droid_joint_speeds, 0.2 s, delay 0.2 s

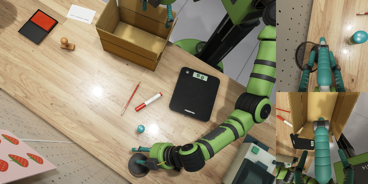R joints 116 6 -88 85 -64 96 -99, 410 53 280, 0 0 -100, 0 -100 0, 102. L joints 45 53 -20 63 74 -69 -33, 627 472 88, 60 -23 -76, -35 -94 0, 43. Torso joints 782. Camera 633 440 897, -9 -23 -97, -95 32 1

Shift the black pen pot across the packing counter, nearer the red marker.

[0.00, 0.00, 0.00, 0.01, 0.00, 0.00, 0.00, 0.00, -0.01, 0.00, 0.00, 0.01, 0.00, 0.00, 0.01, 0.58, 0.000]
